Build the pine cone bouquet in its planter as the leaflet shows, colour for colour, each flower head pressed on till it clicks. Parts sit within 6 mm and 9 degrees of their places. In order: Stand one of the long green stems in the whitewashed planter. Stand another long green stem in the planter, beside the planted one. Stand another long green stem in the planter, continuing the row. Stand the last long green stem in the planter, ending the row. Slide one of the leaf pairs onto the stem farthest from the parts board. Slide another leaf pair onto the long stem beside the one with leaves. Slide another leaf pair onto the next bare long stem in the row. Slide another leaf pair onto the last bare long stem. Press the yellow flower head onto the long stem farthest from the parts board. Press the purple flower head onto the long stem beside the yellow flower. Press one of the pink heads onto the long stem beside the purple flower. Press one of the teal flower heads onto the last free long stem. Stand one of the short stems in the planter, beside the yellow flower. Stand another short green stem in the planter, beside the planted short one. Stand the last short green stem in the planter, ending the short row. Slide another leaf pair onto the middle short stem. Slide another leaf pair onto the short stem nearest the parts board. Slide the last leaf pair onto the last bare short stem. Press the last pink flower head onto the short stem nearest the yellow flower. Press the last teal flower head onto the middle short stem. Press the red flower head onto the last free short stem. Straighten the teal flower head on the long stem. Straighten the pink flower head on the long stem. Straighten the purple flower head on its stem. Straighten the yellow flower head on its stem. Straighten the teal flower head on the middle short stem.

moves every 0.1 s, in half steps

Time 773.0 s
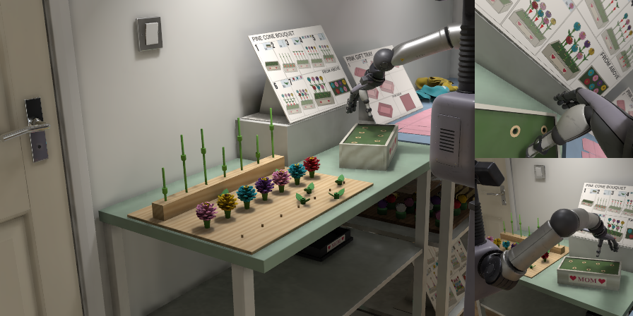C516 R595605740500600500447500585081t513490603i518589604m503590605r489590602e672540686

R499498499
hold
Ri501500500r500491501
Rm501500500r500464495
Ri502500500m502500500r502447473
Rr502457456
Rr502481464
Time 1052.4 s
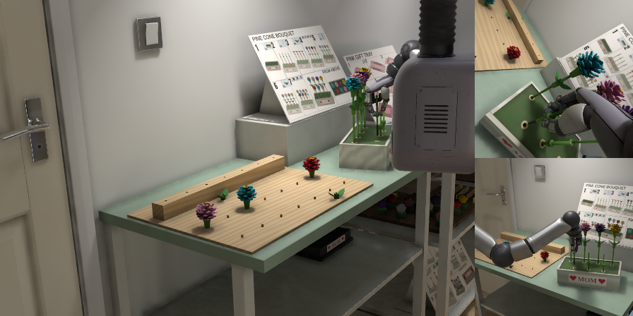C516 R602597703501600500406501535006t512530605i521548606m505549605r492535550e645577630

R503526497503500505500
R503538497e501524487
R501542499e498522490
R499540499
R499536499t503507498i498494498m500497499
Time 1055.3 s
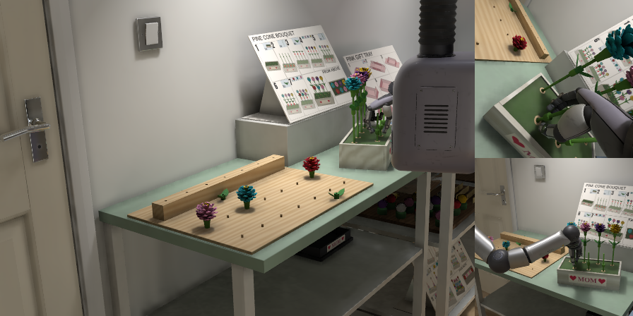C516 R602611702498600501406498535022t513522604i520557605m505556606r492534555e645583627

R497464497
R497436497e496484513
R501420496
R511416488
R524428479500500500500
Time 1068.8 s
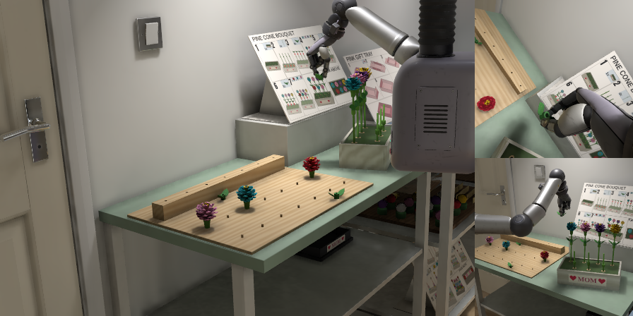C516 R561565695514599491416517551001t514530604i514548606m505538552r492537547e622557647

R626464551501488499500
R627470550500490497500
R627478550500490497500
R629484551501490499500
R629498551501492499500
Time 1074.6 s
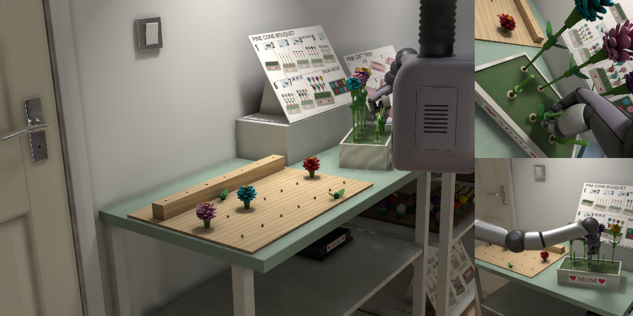C516 R608607720512599497407512535001t513529605i514547605m505538552r492537547e630570643

Rt500499500i500501500
Rt500498500i500502500
Rt500497500i500503500
Rt500496500i499504500
Rt500494500i499507500m500499504r500498504
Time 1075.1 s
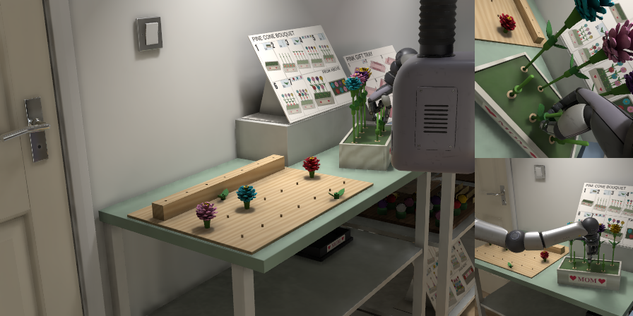C516 R608607720512599497407512534007t513525605i513551605m505538552r492537547e630570643

Rt500497500r500497505
Rm500499506r500498506
Rm500500504r500499505
hold
Rm500500502
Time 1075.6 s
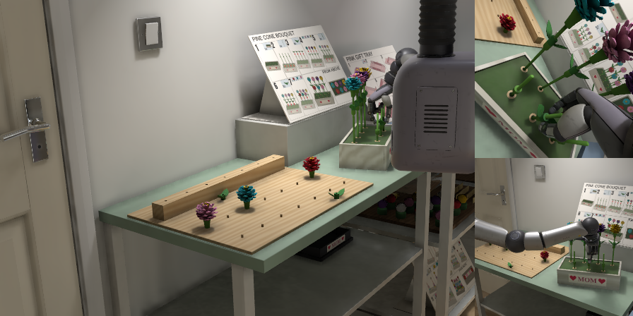C516 R608607720512599497407512534012t513522605i513557606m505537559r492534555e630570643

Rm500500502
hold
Rm500500502
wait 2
R497486497t500504499i501496499
R497472497t501515496i502485496m500500499r500500499
R497450497t500506499i501495499m500500501r500500501
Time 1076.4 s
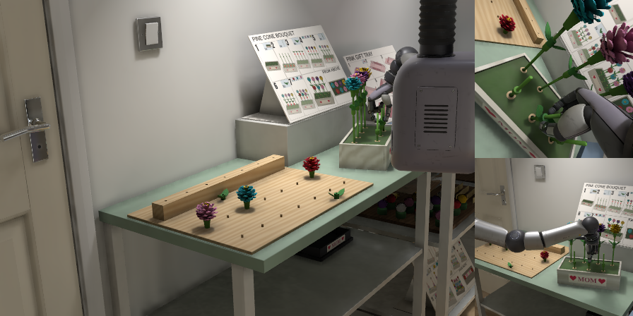C516 R608605720512599497407512534005t513527604i513551604m506536562r492534555e630569643

R497436492t501515495i502486495m500500499r500500499
R494422462501496499500t500499501i500501501m500500501r500500501
R490416427501492496500t499493502i499507502
R487422392503488494500t500490503i499510503
R480434372503486494500i499506502
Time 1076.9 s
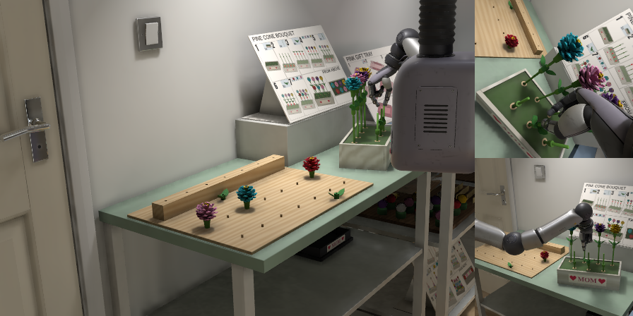C516 R606591711513599498406513531004t513528604i513552605m506536562r492534556e635571639

R471452364501482493500t500498501i499502501e563530444
R463462362501480493500e568510442
R454470359501476490500e570488442
R447474358501474490500e561478450
R440480360502470489500e550470459
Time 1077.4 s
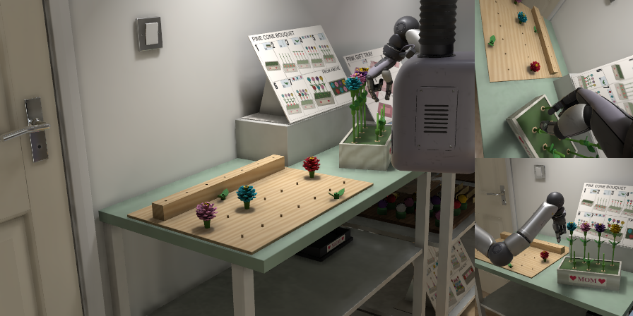C516 R600582683519598504403518518007t513525605i513554606m506536562r492534556e649574628

R434486363502468489500e532476473
R426492367504464487500e516482488
R421496370504462487500
R411502375503458484500
R407506379503456484500
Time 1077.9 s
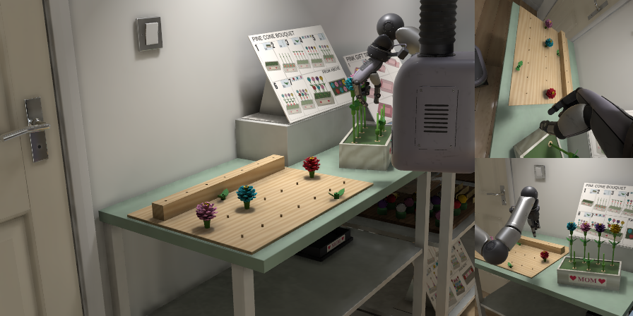C516 R586580656526596513404527495007t513525605i513554606m506536562r492534556e652570626

R400512387505454483500
R398514392505454483500
R394520400505454483500
R391522405505454483500
R385528413505454483500
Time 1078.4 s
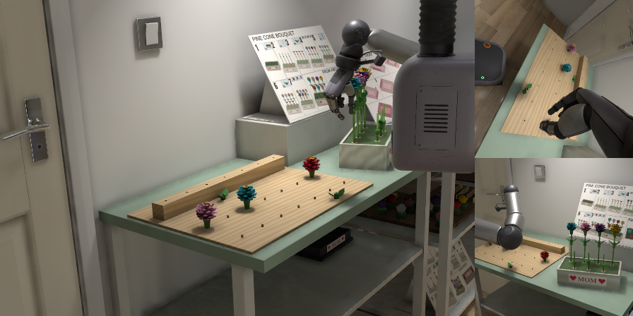C516 R565583635532591527415540466007t513525605i513554606m506536562r492534556e638561640

R382532419506454484500
R377536427506454484500
R375540433506454484500
R371544441505458486500
R367546448506460487500
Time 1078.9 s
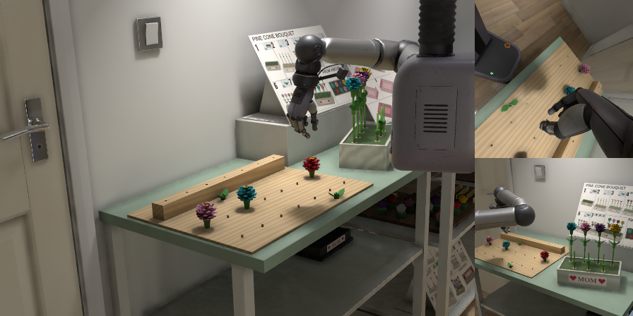C516 R540591620532585542436552444007t513525605i513554606m506536562r492534556e605550650

R366550458505464488500
R366552466505466488500
R367556475504470490500
R366558482504472493500
R366560490504476493500e376520443
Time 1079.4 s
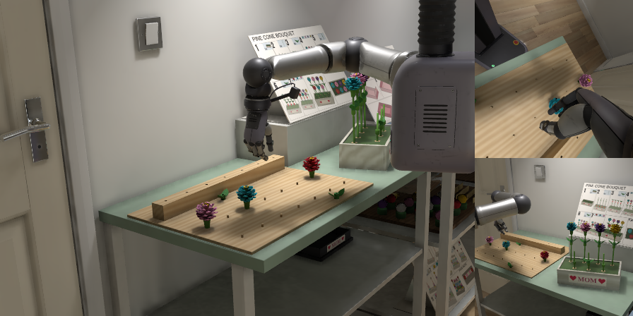C516 R513601614529581552456559433007t513525605i513554606m506536562r492534556e572547644

R367564499503478494500e382530434
R372566508503482494500e393534428
R381570516503482497500e404538425
R401570527504486498500
R425566532504488498500
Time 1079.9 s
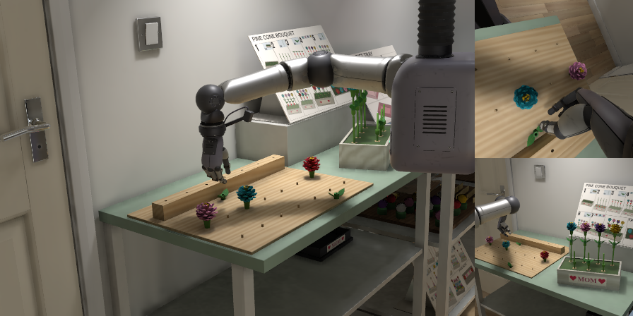C516 R489614614526579556467562429007t513525605i513554606m506536562r492534556e550554629

R458554535
R486544533
R501526523
R503512511
R502502504
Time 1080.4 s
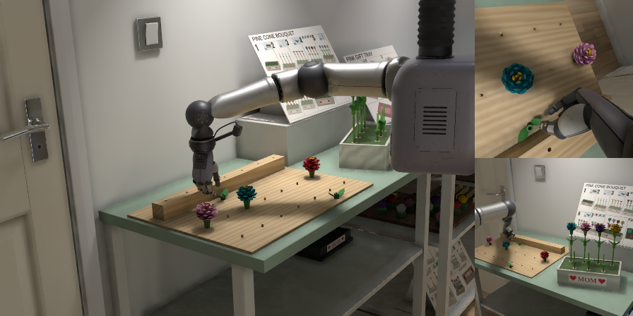C516 R482624620524578558471563428007t513525605i513554606m506536562r492534556e546558625

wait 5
R503498497
hold
hold
hold
R501498499
hold
hold
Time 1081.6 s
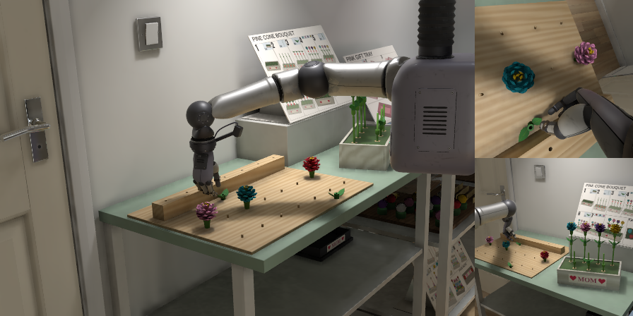C516 R482624621524578558470563428007t513525605i513554606m506536562r492534556e547558625

R506512508
R511524518
R511532523
R511530521
R506518514
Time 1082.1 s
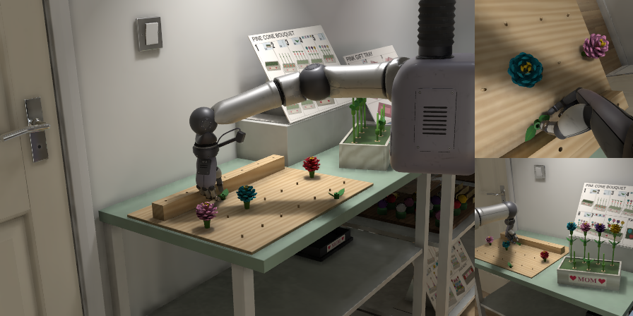C516 R484629624524578558470563428007t513525605i513554606m506536562r492534556e548560626

hold
hold
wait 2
Rt500507499i501493499
hold
Rt500506500i501494500
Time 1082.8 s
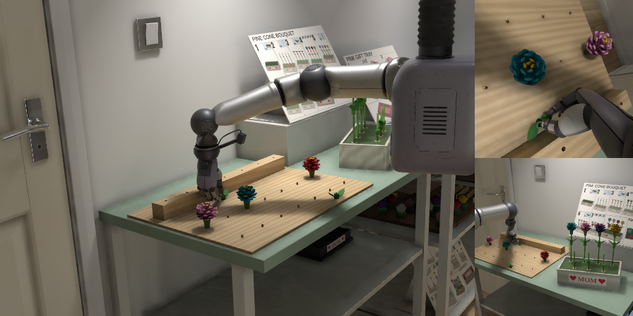C516 R484630625524578558470563428000t513530604i513549605m506536562r492534556e548561627

Rt500504500i501496500
Rt500504500i501495500
hold
Rt500505498i500495498m500500499r500500499
Rt501509496i501491496m500500497r500500497
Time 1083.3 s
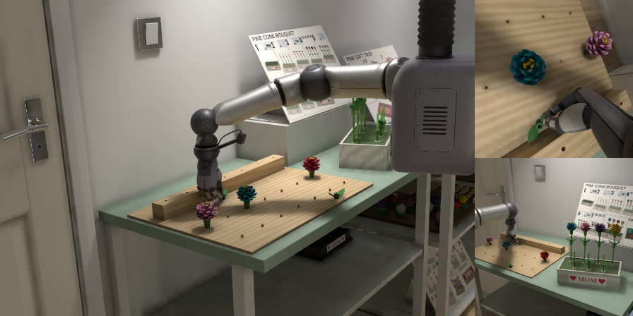C516 R484630625524578558470563428000t513534605i514545606m506536562r492534555e548561627

hold
Rt501509497m500500497
Rm500500497r500500498
Rr500500498
R503498497m500500497r500500498
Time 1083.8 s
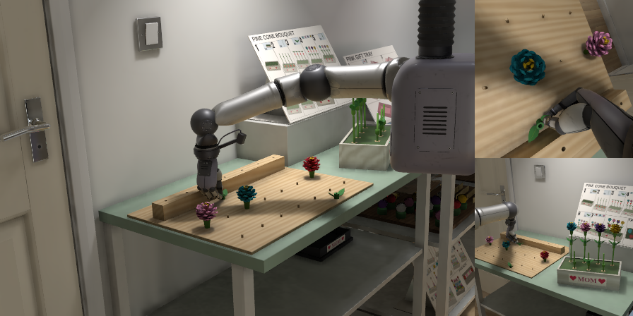C516 R484630625524578558470563428000t513535604i514544605m506536558r492534552e548561627

R508490491e509502508
R515484486m500500497r500500498
R523484480
R527492476
R526502477m500501499r500501498
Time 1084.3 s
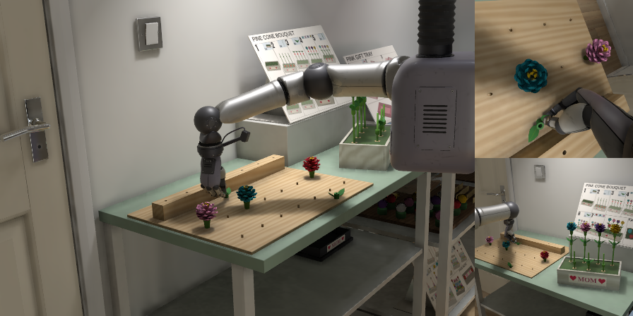C516 R487628623524578558470563428000t513535604i514544605m506536554r492534549e551560629

R519512482499500499500
R511510488
hold
Rm500500499r500501499
hold
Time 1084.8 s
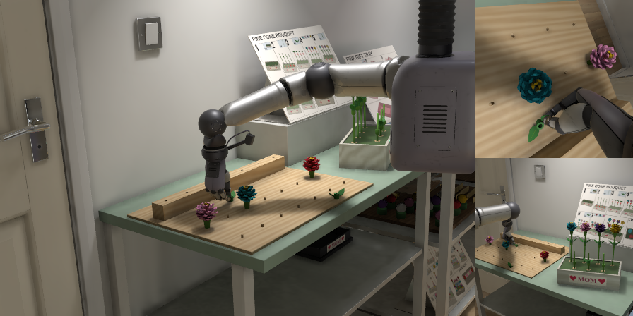C516 R489630620524578558471563428000t513535604i514544605m506537553r492535547e552560630

hold
Rt501504499i501496499
Rt500501500i500499500m500500501r500499501
Rt500499500i500501500
Rt500497500i500502500
Rt500496500i499504500
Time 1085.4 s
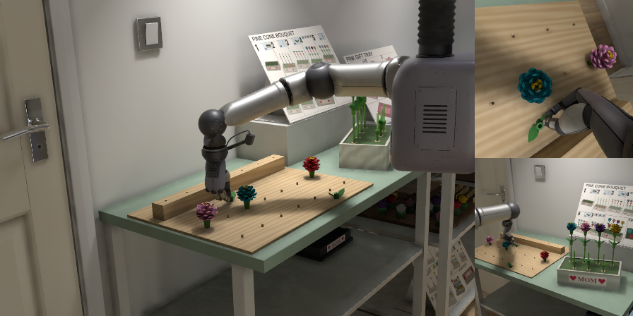C516 R489630621524578558471563428000t512532604i514546606m506537554r492535548e552560630

Rt500493500i499507500m500500502r500500502
Rm500498503r500499504
Rm500498504r500499505
Rm500499504r500499505
Rm500499503r500500504
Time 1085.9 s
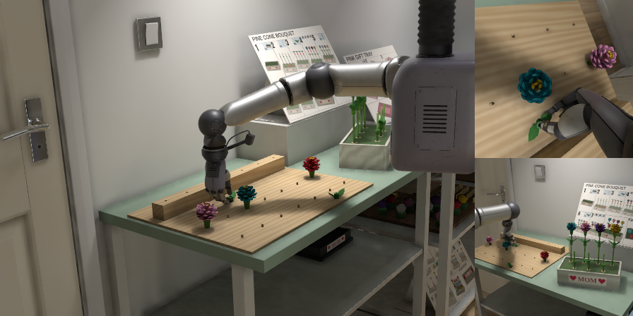C516 R489630621524578558471563428005t512526604i513553606m506536558r492533553e552560630

Rm500500502
Rm500500502
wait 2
R496484486t500492500i500508500m499501501
R492468476500502503500t500488500i500512500
R487452467499512507500m500501501
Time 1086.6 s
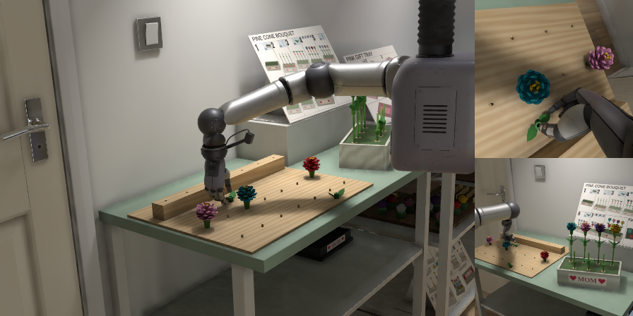C516 R489628619524578558470563428015t512520605i513559606m505536561r492534555e551559630

R487446467495526512500
R489448474492536517500e516482515
R493454483491540519500m500500501e520486520
R497460492491542522500e527486524
R498464496491544522500e530488527
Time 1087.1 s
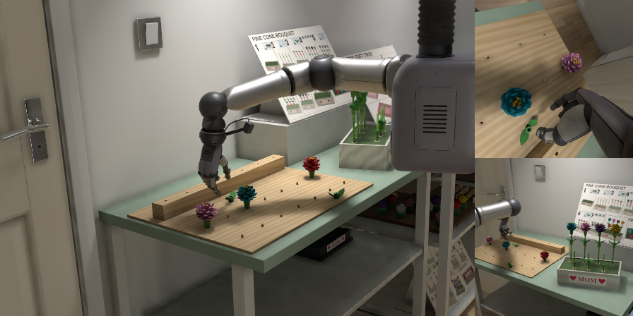C516 R487619614527583548448555435024t512514604i513565606m505536562r492534555e554555633

R499466499491544522500
R500470503491544522500
R503472505490542520500
R505474507491542519500
R506476511491542519500
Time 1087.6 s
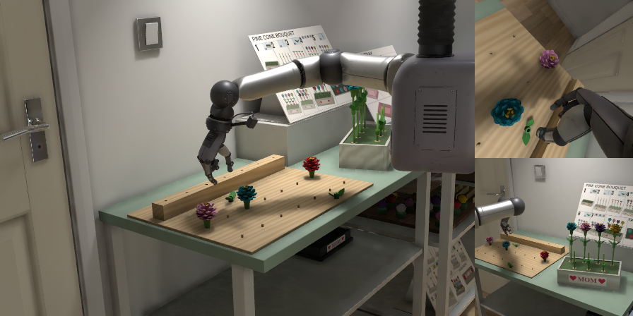C516 R487613615527590533423541452024t512514604i513565606m505536563r492534555e561553638

R506478511493544520500
R508482515491544522500e538502523
R509484516491544522500
R510488519491544522500
R511492521493542520500
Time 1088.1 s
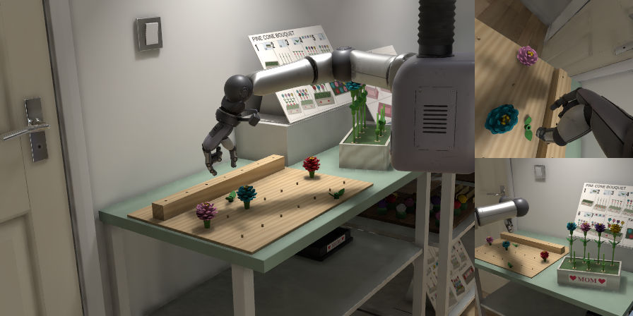C516 R488610618522596520406526477024t512514604i513565606m505536563r492534555e569552643

R511496521491542519500
R511500523491542519500
R513506525490544520500
R514512526491544522500
R514522523491542522500
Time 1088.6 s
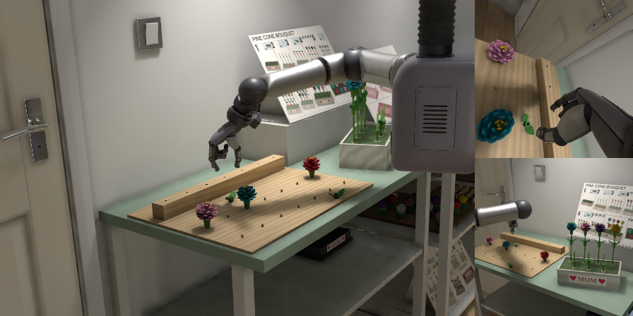C516 R490610622513599509401513503024t512514604i513565606m505536563r492534555e577553647

R513530522493540520500
R511538518492536517500e524526506
R508544512495532514500
R505546507496520510500
R501544501
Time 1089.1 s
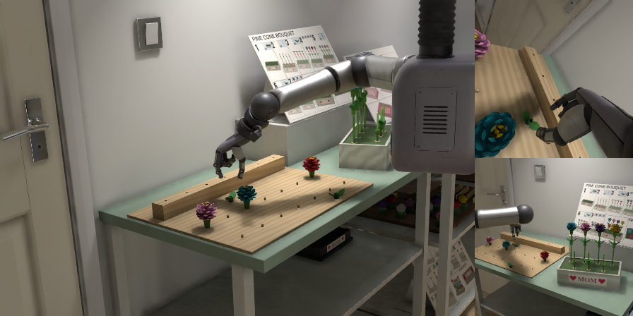C516 R492618626501600501405501530024t512514604i513565606m505536563r492534555e582558648

R501530499
hold
R501504499
hold
hold
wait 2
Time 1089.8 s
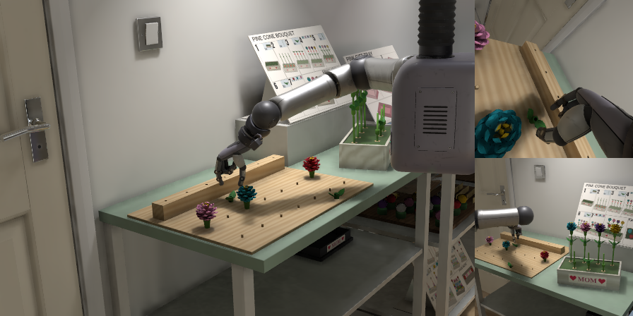C516 R492622626500600501405500531024t512514604i513565606m505536563r492534555e581559648

hold
R501520499500502500500t500505500i500494500
R501542499
R501554499t500505500i500494500
R499548499t500504500i500494500
R500532497t500504500i500494500
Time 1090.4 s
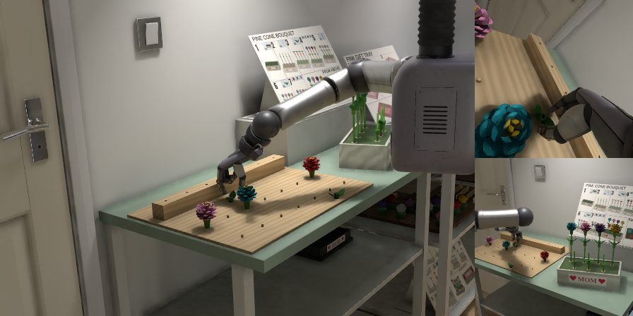C516 R492630626500600501405500532015t512519604i513558606m505536563r492534555e580561647

Rt500504500i500494500
R501504499t500504500i500493500
Rt500504500i500493500
Rt500504500i501493500
Rt500505500i501493499
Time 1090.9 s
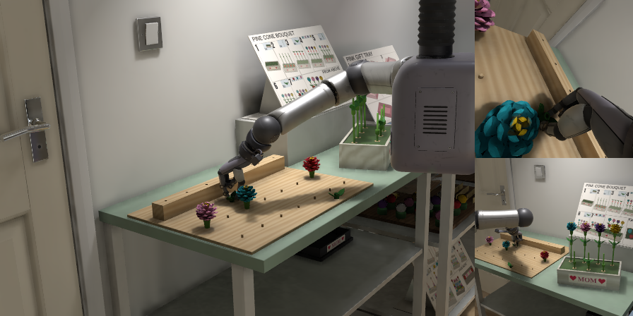C516 R492632626500600501405500532005t513525605i513548606m505536563r492534555e579562647

Rt500505500i501494499
Rt500503499
Rt501507498i502492497m500500498r500500499
Rt501509497i502490496m500500497r500500497
hold
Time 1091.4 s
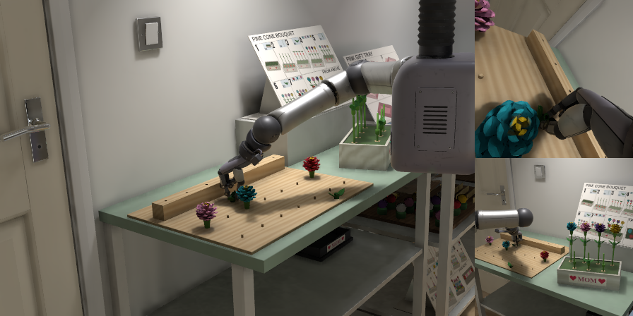C516 R492632626500600501405500532002t513526605i515545606m505537561r492534554e579562647

Rt501511497i501490497m500500497
Rt501510497m500500497r500500498
Rr500500498
Rm500500497r500500498
R501496499
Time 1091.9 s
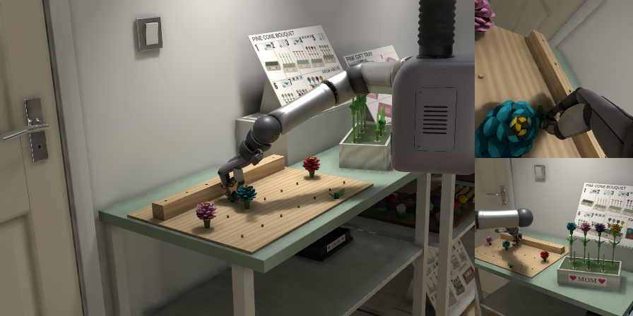C516 R492632626500600501405500532001t512527604i514545606m505537557r492534551e579562647

R501486499m500500497r500500498
R503468500
R512440508t502508498i501491497m500501498r500501498
R525414520500502500500t502506499i501494498m500501500r500501499
R547402534t502505499m500500501r500501500
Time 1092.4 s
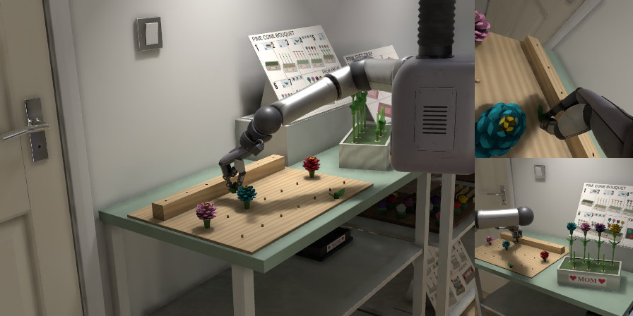C516 R493626627500600501405500532002t513527605i514545606m505537554r492534548e583559648

R568402547t501506498i500495498m500500502r500501502
R585410558t501507498m500500502r500500502
R594418563499500499500t501508498i501493498
R600426565t501508498i501492497
R601430567499502499500t501509498i502490497m500500499r500501499
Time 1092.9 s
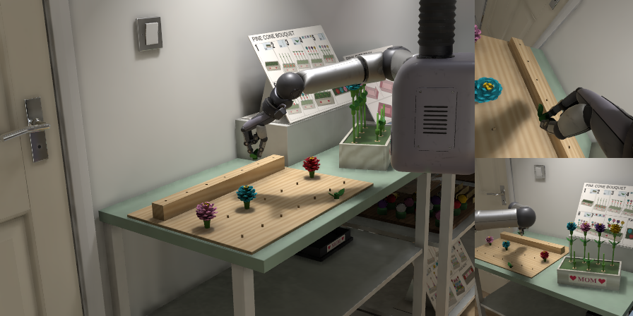C516 R510606640500600500406500533002t513527604i514545606m505537556r492535550e605554651

R604434566
R604436566t501510497i502490496m500500498r500501498e610508473
R606438568500502500500e604508467
R607440566m500500498r500500498e598508462
R610444566501504499500
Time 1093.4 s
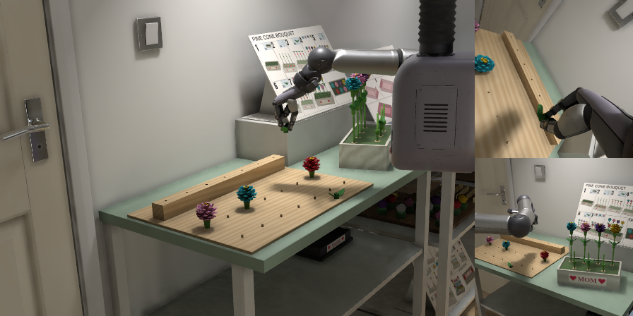C516 R531592654499600500406500534002t513527605i514545606m505537554r492536548e628556645

R610444566
R610444566500504497500
R610446566
R611448568499504499500
R613448566
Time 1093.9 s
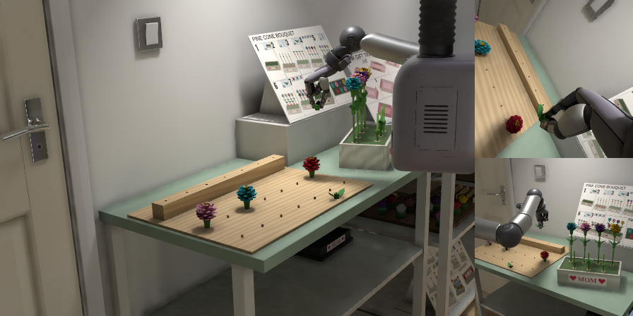C516 R554581669500600500407500536002t513527604i514545606m506537553r492536547e643559637

R613450566
R613452566500502500500
R613456566
R614460567
R614466567501502499500
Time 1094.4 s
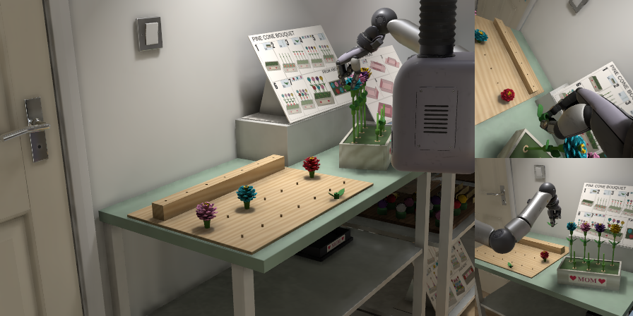C516 R578572683499600499407500538002t513527604i514545606m506537553r492536547e648562632

R616476569
R614494570500504497500
R607516572
R583550566
R554582554
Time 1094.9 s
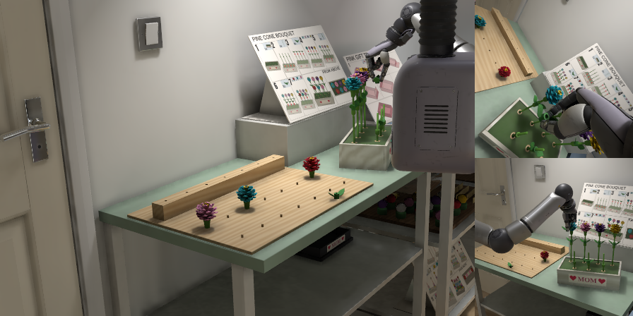C516 R599571697500600499408500539002t513527604i514545606m506537553r492536547e649561631

R522596538
R501592523
R489572512
R488552505
R490530502
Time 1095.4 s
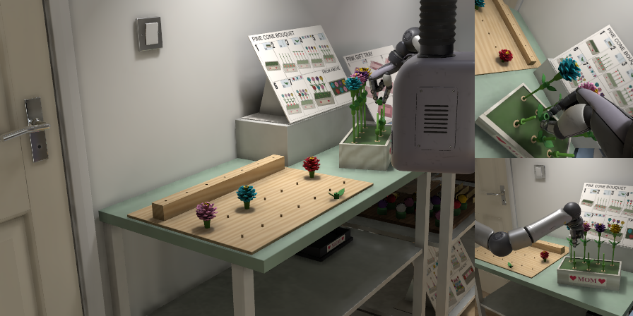C516 R603588704500600499408501539002t513527604i514545606m506537553r492536547e649564631

hold
hold
hold
R497498497
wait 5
R496498499
hold
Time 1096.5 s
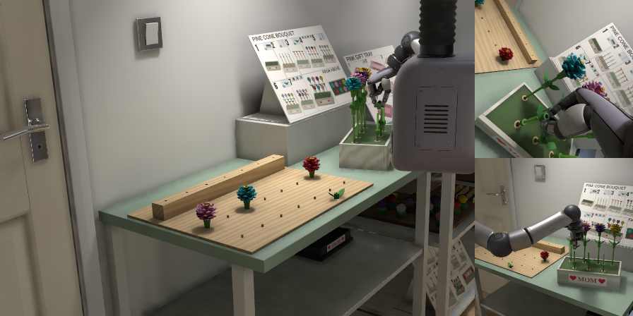C516 R602591704500600499408501540002t513527604i514545606m506537553r492536547e649564630

hold
hold
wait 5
R497506497502500504500e501512496
R496512496505500507500e504518493
R497514495e505522488
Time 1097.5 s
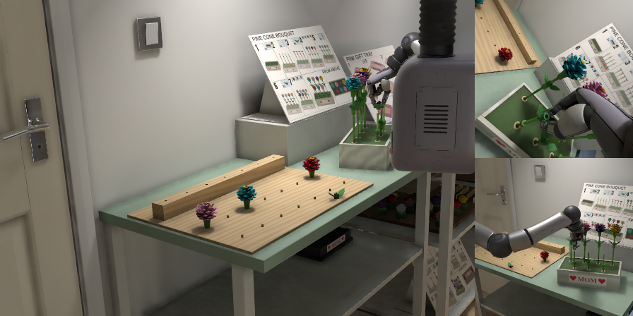C516 R602592704499600500408499540002t513527604i514545606m506537553r492536547e649566630

R497512495e504512493
R497510497501500501500
R497510500
R497510500
R497510500
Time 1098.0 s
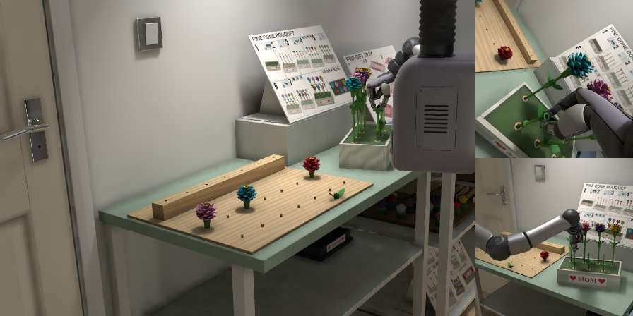C516 R601594704497600502408497540002t513527604i514545606m506537553r492536547e650568629

hold
R499502499
hold
hold
R500510497
R500522497
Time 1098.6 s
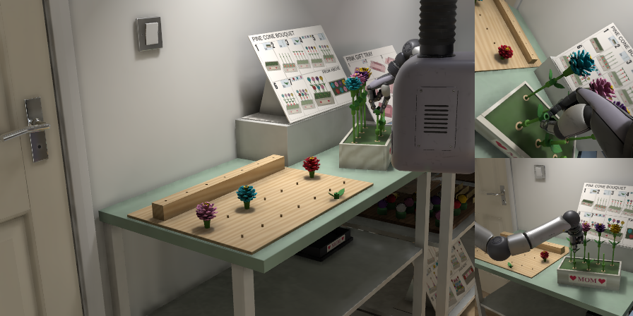C516 R602596704497600502408497540002t513527604i514545606m506537553r492536547e650568629

R500538497
R499548499
R499548499
R499540499
R499528499
